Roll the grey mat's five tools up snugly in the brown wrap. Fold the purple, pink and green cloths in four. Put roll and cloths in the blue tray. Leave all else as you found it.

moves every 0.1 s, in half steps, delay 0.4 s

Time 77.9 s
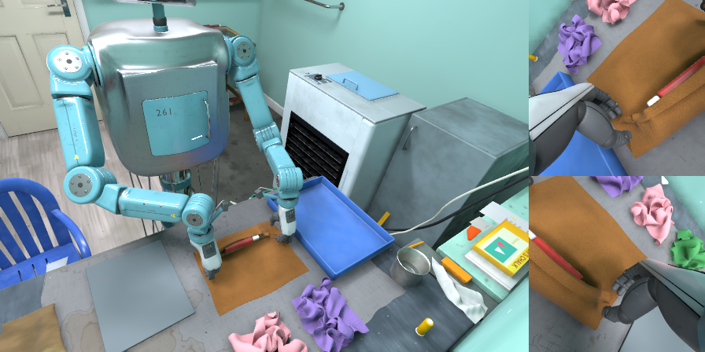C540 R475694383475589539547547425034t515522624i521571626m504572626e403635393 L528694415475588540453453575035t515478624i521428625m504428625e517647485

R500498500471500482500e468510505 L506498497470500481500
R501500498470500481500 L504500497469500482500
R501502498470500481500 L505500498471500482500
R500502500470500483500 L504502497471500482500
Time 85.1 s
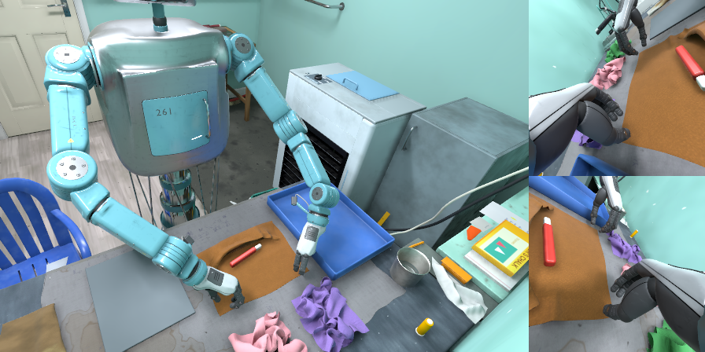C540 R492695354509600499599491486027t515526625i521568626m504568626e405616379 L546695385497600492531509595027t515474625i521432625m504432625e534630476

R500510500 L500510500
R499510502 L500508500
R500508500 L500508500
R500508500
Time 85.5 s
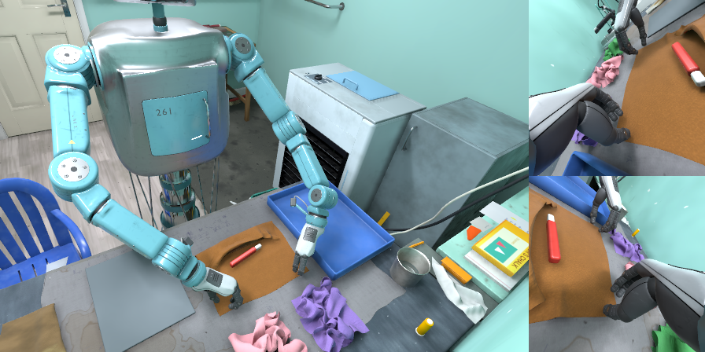C540 R491698354509600499599491486027t515526625i521568626m504568626e405618380 L545698387497600492531509595027t515474625i521432625m504432625e533632476

hold
hold
R502508501t500502500i500498500m500499500 Lt500497500i500502500m500501500
Rt501509498i500494499m500497499 L499508497t501491498i500505499m500503499
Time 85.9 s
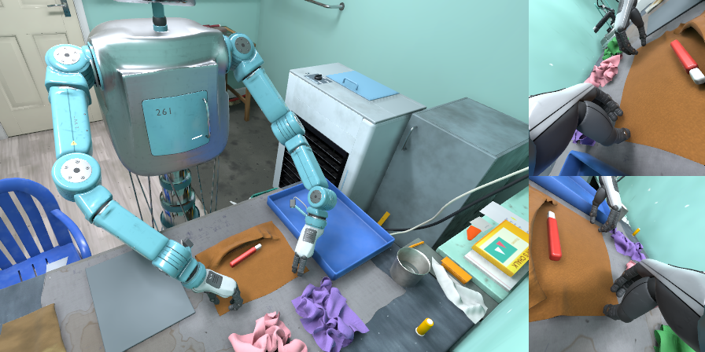C540 R491699354509600499599491486027t515526624i521568626m504568626e406619381 L545699387497600492531509595027t515474625i521432625m504432625e533632476

R502508501t500505500i500496500m500496500 Lt500496500i500504500m500504500
R504508500t501509498i500495499m500497499 L498508495t501490498i500505499m500503499
Rt500498500i500499500m500499500 Lt502482495i500510497m500505498
R504508500i500496500m500495500 L497508496t502478493i500512496m500506498
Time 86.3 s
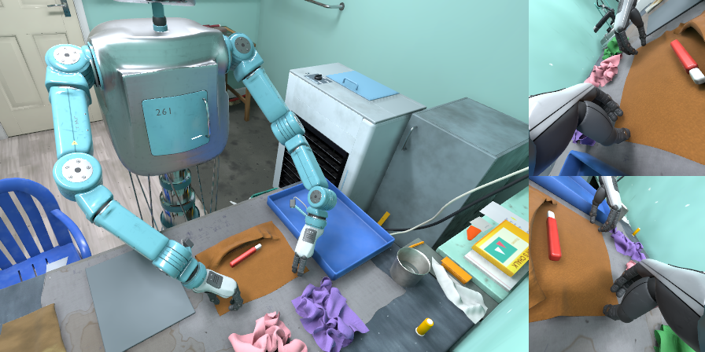C540 R491699354508600499599491486026t515525624i521566626m504567625e406619381 L545699387497600492531509595025t515473625i521433625m504433625e533632476

Rm500496501 L497504496t502477490i499514494m500508497
R502508501t500498501i500496500m500495500 L500500496t502482491i499512495m500508497
R502508501t500501501i500499500m500499500 L500500496t502485493
R502508501t501511498i500494498m500497498 Lt500513506i501494503m500496504
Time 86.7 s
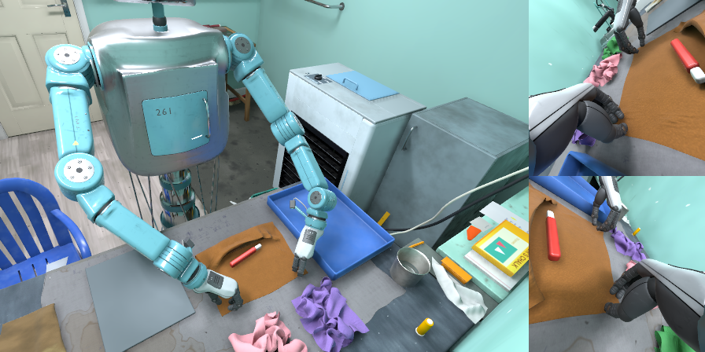C540 R492700354508600499599491486018t515530624i521562625m504564625e407620382 L545700386498600492531508595010t516464623i521440624m504437624e532632475

Rt500504500i500496500m500495500 L500502496t500509506i501497503m500498504
R503510502t499501500 Lt500506504i501499502m500500503
R503508502i500498501m500496501 Lt500500502i501503501m500504501
Ri500496500m500495500 Lt499498501i500505500m500505500
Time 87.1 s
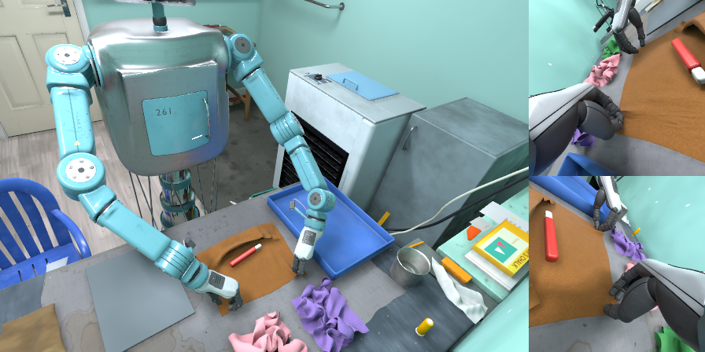C540 R492699354508600499599491486017t516527624i521558625m504559625e408620382 L545700386497600492531509595000t515452619i520444623m504445621e532632474

Ri500495500m500495500 Lt499497501i500506500m500506500
Ri500495499m500494499 Lt499496500i500506499m500506499
Ri500495499m500496500 Lt499496500i500507499m500506500
Rt501513497i499493497m500497498 Li500507498
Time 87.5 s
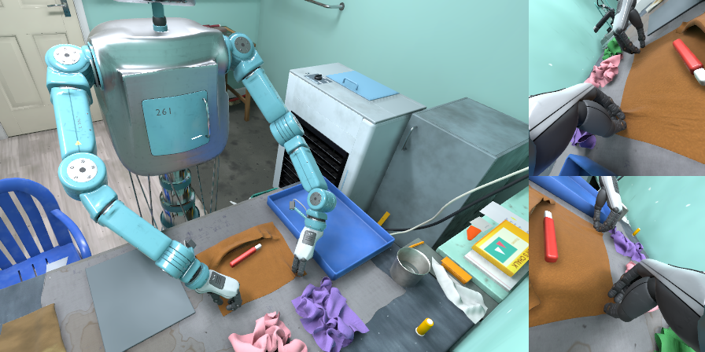C540 R493700354508600499599491486010t515528624i521554625m504554626e408620383 L545700385497600491531509595000t516458624i521443626m504445626e532631473

Rt500503500i500499500m500499500 L500508500t499495498i499505498m500501499
Rt501505499i500499500m500499500 Lt501482494i498511496m501505497
Rt501515496i499493497m501495498 Lt502470487i497518492m501508495
R502508501500500500500t503526490i498484492m501491495 Lt504464482i497524488m501511494
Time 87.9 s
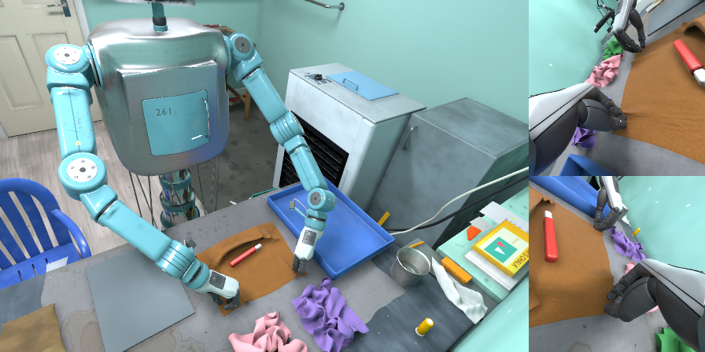C540 R493700354509600499599491486004t515528624i521548625m504547625e408620383 L545700385497600491531509595000t516457626i522447627m504451626e532631473

Rt504529488i498482491m501491495
Ri498482490 Li494521489
Rt504526488
Rt504527488
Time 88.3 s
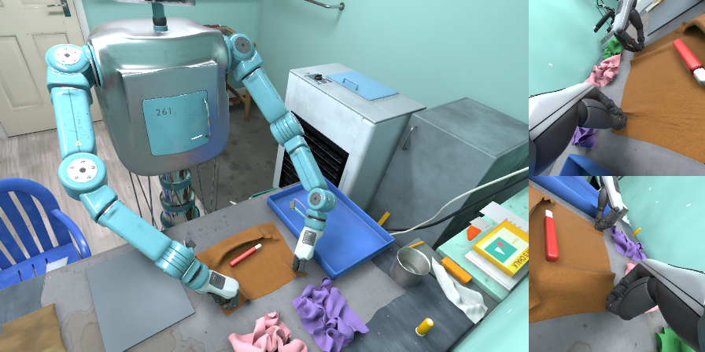C540 R493700354508600499599492486000t515534623i520545624m504545624e408620383 L545700385497600492531509595000t515454625i523447626m504453625e532631473

hold
Ri497482490
Rt505526488
hold
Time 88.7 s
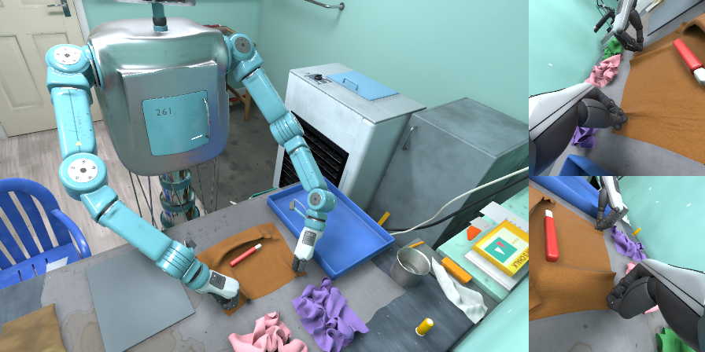C540 R493700354508600499599492486000t514539622i521544624m504542623e408620383 L545700385497600491531509595000t515449623i523449626m505454624e532631473

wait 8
R500504500
hold
hold
hold
hold
hold
hold
hold
R500500500t504525489i497482490 L500500500503502499500t504472485m500508495
R500496500501498503500t503516494i499492496m500502499 L500498500503506499500t502485492i497513494m500500498
R503494499501496503500t502497500i501511501m500517502 L501494498503506499500t501511500i498495499m499486501
R503490499501496503500t501483502i501526503m499528504 L499490497503506499500t500524502i497479500m499476502
R502490501501496503500t500481502i498524501m499524503 L499490497503508499500t500530502i497480500m499479502
R503490499499494502500i499517500m501514500 L497492496503508499500t500525502i498485500m500483501
R504494500499494502500i499506499 L497494496503508499500
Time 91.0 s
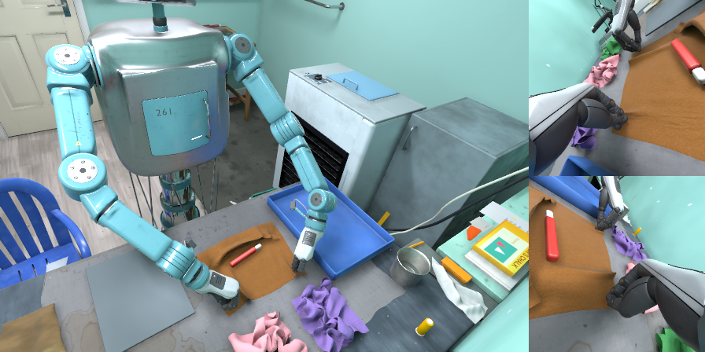C540 R493700354507600499599493487000t515540622i523546624m504545623e408620382 L545700385497600493533508594000t515449623i525449625m505453624e532631473

R506496501501494503500i499502500m501502499 L497496498503508499500
R508498502501494503500 L497496498503508499500
R508500502501494503500 L498498499501506498500
R506500501499494502500 L498500499501506498500
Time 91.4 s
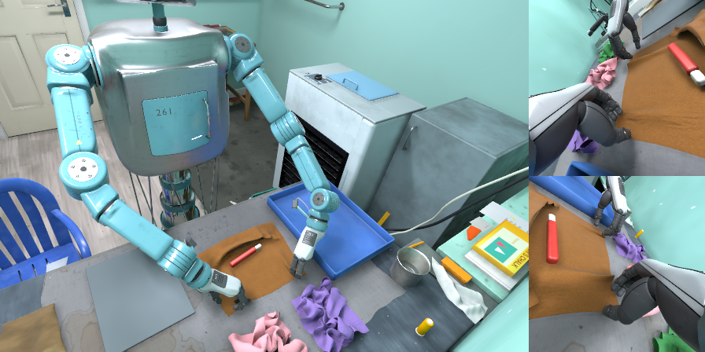C540 R493698354506600499599494491033t515523624i522571625m504571626e409619382 L544698384498600495538506592033t515477625i521428625m504429625e532629471

R505500503 L497500498
R506500501500496500500 L497498498500504500500
R508500502500496500500 L498500499500504500500
R507500504499494502500 L498500499500504500500
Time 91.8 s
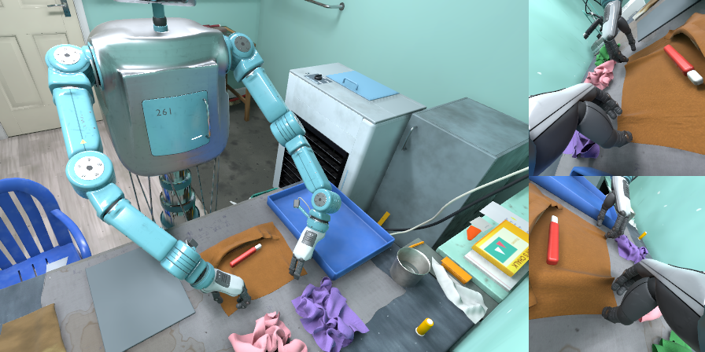C540 R495697354504600500600496495036t515521624i521572626m504572625e412619384 L544697384498600496543504590038t515480625i521427625m504427625e531628468

R507500504 L497500498502504501500
R503498499500498500500 L498500499
hold
R500500500
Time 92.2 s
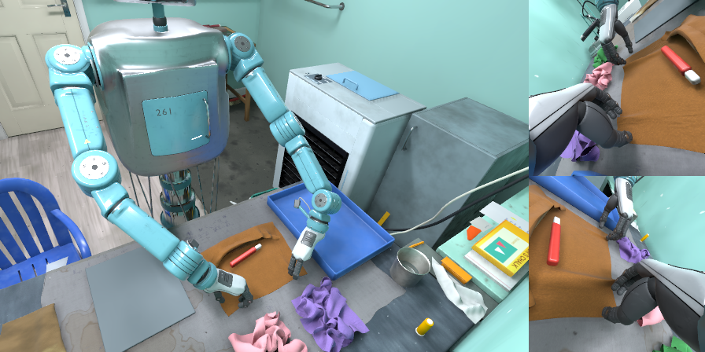C540 R496697355504600500600496498036t515521624i521572626m504572625e415619385 L543697384499600496546504589038t515480625i521427625m504427625e531627467

hold
R500502500
R500504500502500501500 L500504500
R499508502 L499508502
R500510504 L498510503
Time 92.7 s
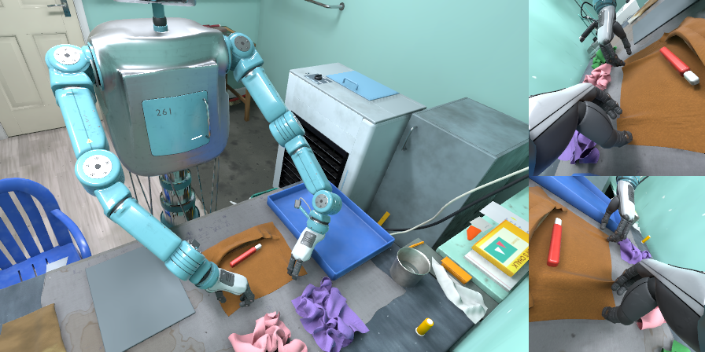C540 R497697355504600500600496500036t515521624i521572626m504572625e416619386 L543697384498600497547503588038t515480625i521427625m504427625e530626465

R499510502499500502500 L498510503503500499500
R501508503501500503500 L499510502
R501508503 L499508502
R499506502
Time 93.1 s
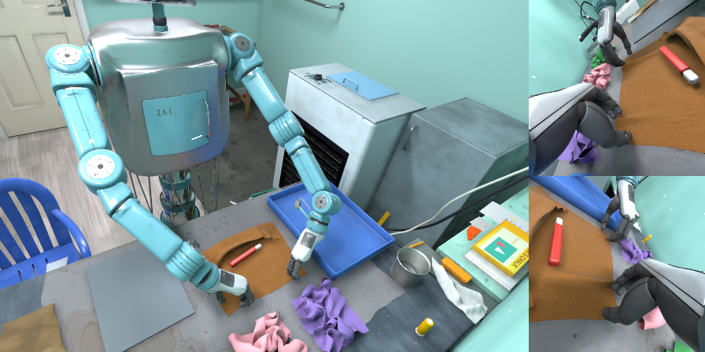C540 R497698355503600501600497500036t515521624i521572626m504572625e417619387 L543698384498600497547503588038t515480625i521427625m504427625e530626465

L499504502
hold
hold
Rt501503500i500497499m500499500 Lt500496500i500502500
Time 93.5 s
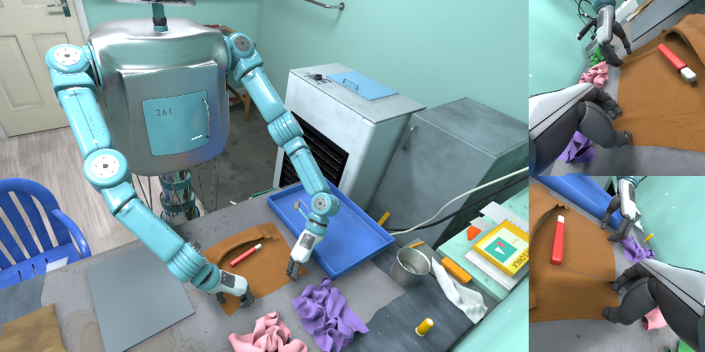C540 R497700356502600501600498500036t515521624i521572626m504572625e419620389 L543700384498600498547502588038t515480625i521427625m504427625e529626464

Rt501512498i500491498m500496499 Lt501490498i500506499m500502499
Rt502519496i500487497m500494498 Lt501485497i500509498m500505499
R502502501t502520495i500488497m500493498 L498504499t501485497i500508498
Rt501516495i500489497m500493498 Lt501483496i500510498m500506499
Rt499487504i500508503m500501502 Lt501487496i500509498m500506499
R500500500t498485505i500509503m500502502 Lt501489496i500508498m500507499
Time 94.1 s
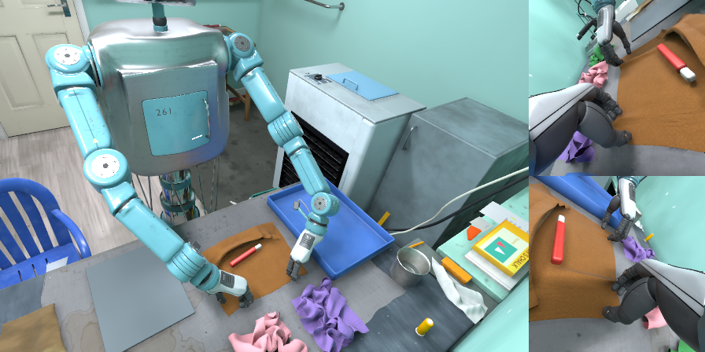C540 R496700356502600501600498500033t515523624i521570625m504572625e419620389 L543700384499600499547502588036t515479625i521428625m504427625e529626464

Ri500508503m500502502 Lt500496499i500504499
Rm500500501 L499500497t499501501i500501500m500502500
Rt500499500m500501500 Lt500499500i500503500m500501500
Rt500508498i500495498m500498499 Lt500501501i500502501m500501501
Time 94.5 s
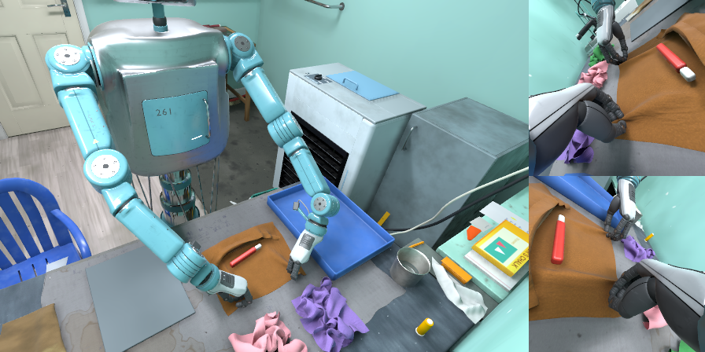C540 R497700356502600501600498500001t517544619i521556622m504564623e419620389 L543700384498600498547502588008t516460621i521440623m504433624e529626464

Rt501516496i500490497m500495498 Lt499503502i500500501m500500501
Rt502520494i500487496m500493498 Lt499504502i500499501
Rt502517493i499489496m500494498 Lt500500501i500501500m500501500
Rt501512495i499492497m500495499 L500500500t500500501i499500500
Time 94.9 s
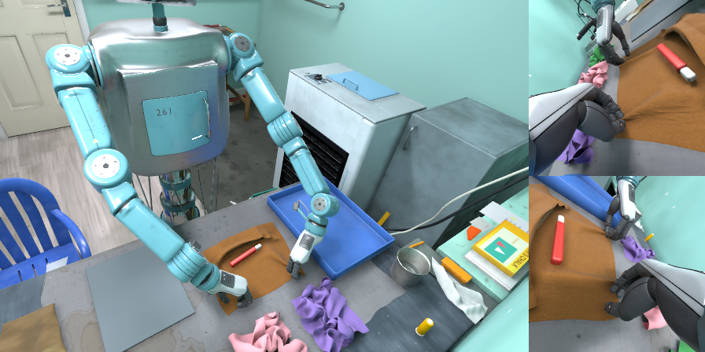C540 R497700356502600501600498500020t515531624i521565626m504566625e419620389 L542700384498600498547502588002t516457620i521442623m504438623e529626464

Rt499486505i500506503m500503503 Lt500501501
Rt500492504i500503502m500503502 Lt500503501i500499501m500500501
Rt501501500i500497499m500499500 Lt500498499i500501500m500502500
Rt500497502i501502501m500501501 Lt500492497i500505498m500504499
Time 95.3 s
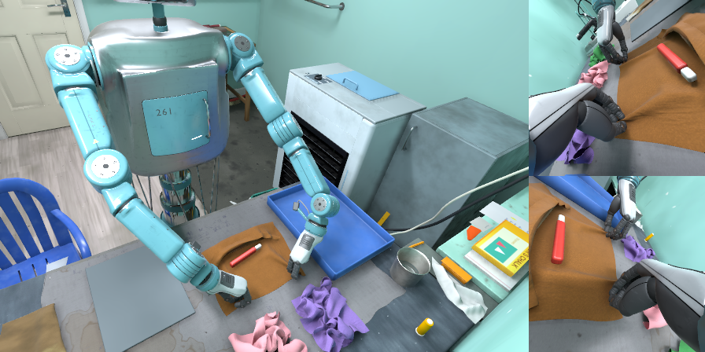C540 R496700356502600501600498500000t516547619i521556623m504559623e419620389 L542700384498600498547502588004t516460622i521443624m504439624e529626464

Rt501505499i500497499m500498500 Lt501485494i500510496m500506498
Rt501513495i500492497m500495498 L498500499t502482492i500512495m500506497
Rt502521490i499486494m500493497 Lm500505498
Rt502517492i499489496
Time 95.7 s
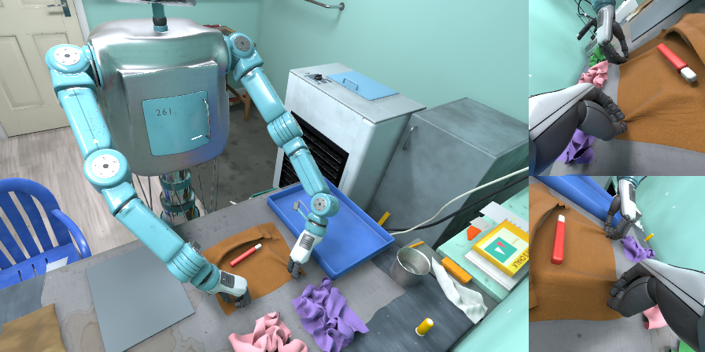C540 R497700356502600501600498500003t516540623i520558624m504560624e419620389 L542700384498600498547502588004t516461623i521443625m504440625e529626464

Rt502514494m500497499 Lt502483492i498513495m500504499
Rt500489504i501501502m500503503 Lt502483492
Rt501496502i501501500m500503502 Lm501505498
Rt500494503i501502501m500502502 L500502500t503483492i500514494
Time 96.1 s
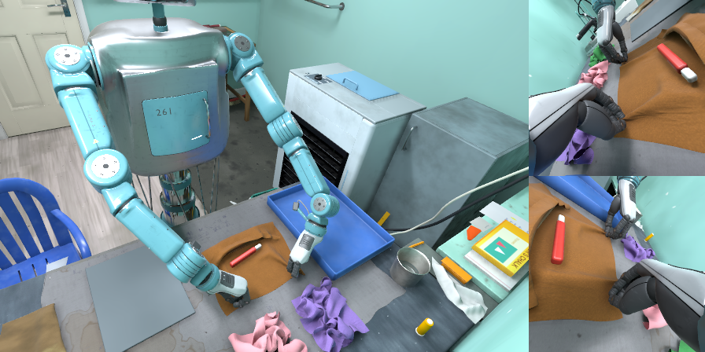C540 R497700356502600501600498500000t516546621i521555623m504556623e419620389 L542700384498600498547502588000t516457622i522444624m504444623e529626464

R500502500t500500502i500498501m500497501
Rt500501501i500498501 Lt503482492
Rt500503500i500496500m500496500
Rt500504500i500494500m500495500 Lm500505498
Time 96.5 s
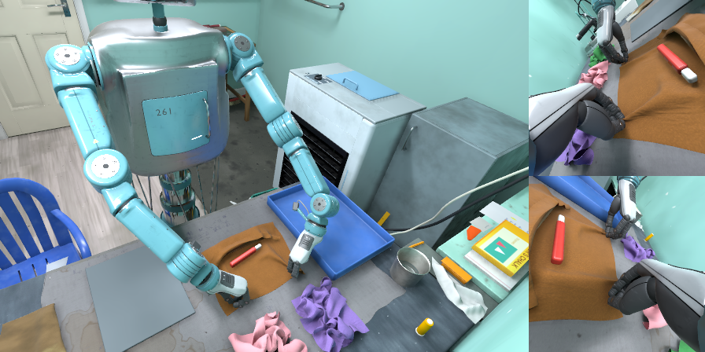C540 R497700356502600501600498500000t515542623i521556625m504556624e419620389 L542700384498600498547502588000t515456621i520444624m504444624e529626464

Rt500504500m500495500 Li498515494
Rt500504500i500494499m500495500
Rt501508497i499493497m500498498
Rt502520493i498485494m501493497
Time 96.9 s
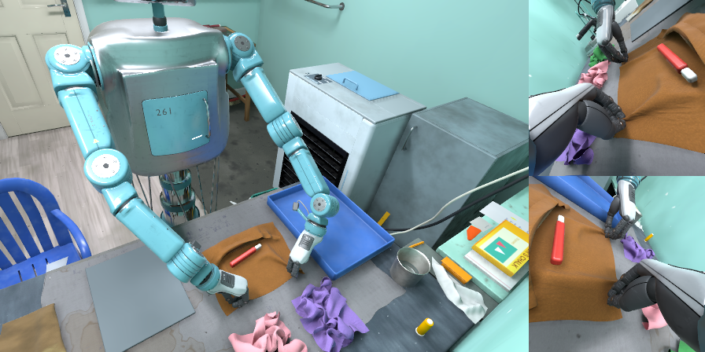C540 R497700356502600501600498500000t515543625i521554626m504552625e420620389 L542700384498600498547502588000t516456622i522444624m505444624e528626463

Rt503530487i497480491m501490495
Rt504531487i497481491
Ri497481491
Rt504530487
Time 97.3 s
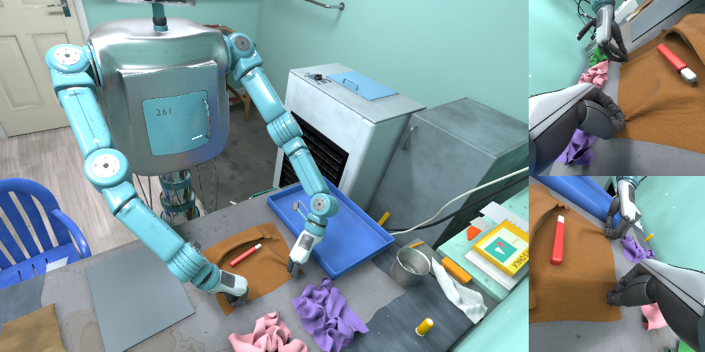C540 R497700356502600501600498500000t515543625i521551626m504549625e420620389 L542700384498600498547502588000t516457622i521444625m505445624e528626463

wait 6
R498500499t504525489i497484492m500494496
R498496499498502499500t502506496i499498498m500507500
R498492499t501483500i500514500m499518501
R500490500499502497500t501481500i498520500m499523502
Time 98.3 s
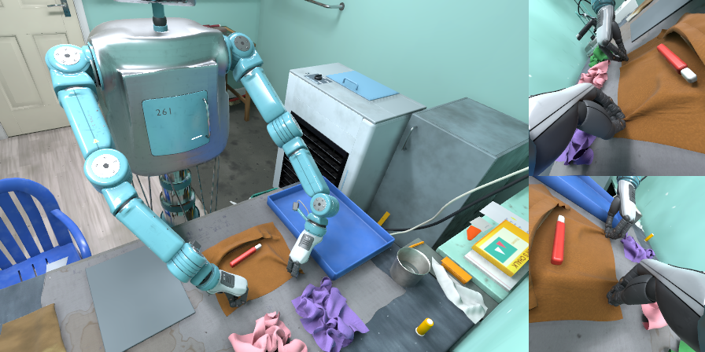C540 R497700356502600501600498500000t514545625i522550626m504547625e420620389 L542700384498600498547502588000t516457622i521444625m505445624e528626463

R497494501499502497500t501478500m501516500 Lt502481492
Rt500487500i499510500m501509499
R498500499500502500500 Lm500505498
R498500499500504500500
